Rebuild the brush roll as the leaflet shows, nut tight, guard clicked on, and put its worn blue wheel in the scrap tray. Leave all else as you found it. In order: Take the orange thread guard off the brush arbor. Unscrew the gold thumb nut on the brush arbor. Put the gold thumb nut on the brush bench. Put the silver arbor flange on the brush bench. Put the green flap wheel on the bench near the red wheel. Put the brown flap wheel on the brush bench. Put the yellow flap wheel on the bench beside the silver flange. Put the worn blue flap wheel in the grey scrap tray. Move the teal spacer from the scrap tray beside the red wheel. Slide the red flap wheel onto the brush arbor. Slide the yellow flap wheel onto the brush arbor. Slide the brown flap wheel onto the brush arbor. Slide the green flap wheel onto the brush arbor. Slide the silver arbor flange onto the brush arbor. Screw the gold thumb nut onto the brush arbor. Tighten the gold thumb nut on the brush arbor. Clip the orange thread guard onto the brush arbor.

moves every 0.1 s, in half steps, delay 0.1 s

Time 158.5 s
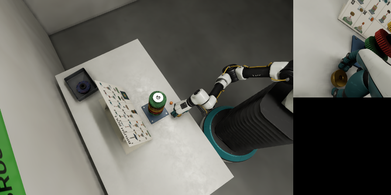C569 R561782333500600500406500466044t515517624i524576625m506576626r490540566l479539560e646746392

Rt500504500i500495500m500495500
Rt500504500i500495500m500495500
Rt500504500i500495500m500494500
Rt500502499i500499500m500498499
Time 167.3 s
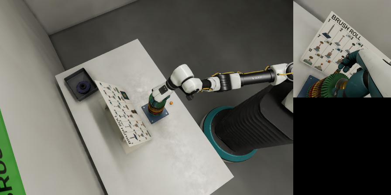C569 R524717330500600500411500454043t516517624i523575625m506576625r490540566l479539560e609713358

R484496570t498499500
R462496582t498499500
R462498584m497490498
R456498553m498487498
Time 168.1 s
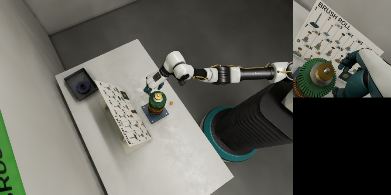C569 R514717346501600499411500454041t515518624i523574625m506574625r490540566l479539560e606704362

R543496427i500501500
R545496426t509502500
R559496459t514510500
R573498510t508510500
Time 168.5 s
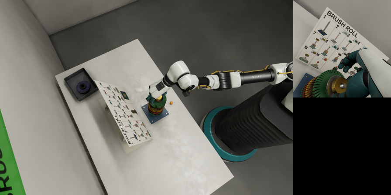C569 R520717332500600500411500454050t511510624i524576625m506576625r490540566l479539560e608710356

R546498553t501503500
R496496572t498500500
R466494577
R462496589t498499500m498492499
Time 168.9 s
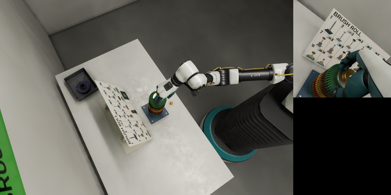C569 R527717336499600499412499453045t517519624i524576625m509583626r490540566l479539560e610715369

R459498565m497487499
R448496519i497487499m499493499
R441494472m500499500
R475494443i500499500m501502500
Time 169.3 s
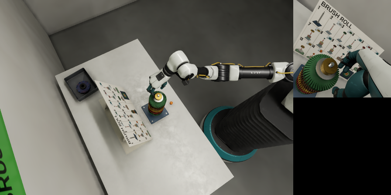C569 R518718348500600499411500454042t515518624i524576625m506574625r490540566l479539560e608708368

R520496432
R543498427
R541496421t507501501i500501500
R553496446t513508501
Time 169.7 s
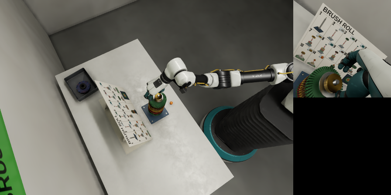C569 R517718338500600501411500455049t504511623i524575625m507576625r490540566l479539560e607708358

R572498494t511513500
R558498546t502504500
R510496567t499500500
R477494560t497499500
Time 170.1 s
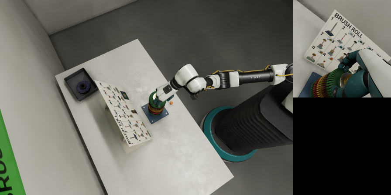C569 R528718333499600500411500454041t518519624i524576625m507576625r490540566l479539560e611717366

R477496539t498499500
Rm497488499
R503496512502502499500m497487498
Ri499495500m498486498
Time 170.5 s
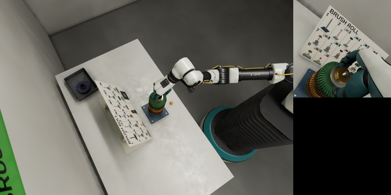C569 R524718339500600499412499453049t515518624i525580625m508585626r490540566l479539560e610714369

Ri498493500m498484497
Ri498492500m499483497
Ri498491500m499481497
R508498512i499490499m500480496
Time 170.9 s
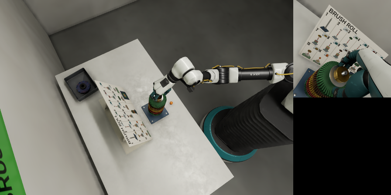C569 R524718339500600499412499453049t515518624i524581626m506584626r490540566l479539560e610713369

R500498536i499489499m500479495
R490498566i498489499m500479495
R470498557i498486498m500479494
R452498514i497481498m500493498
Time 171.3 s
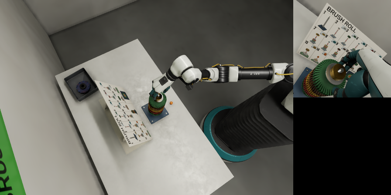C569 R522718344500600499411499454045t515518624i525585626m505570624r490540566l479539560e610712373

R440496470i500492499m501509503
R470498443i501505501m501513504
R519498433i501508501m501511503
R543496427
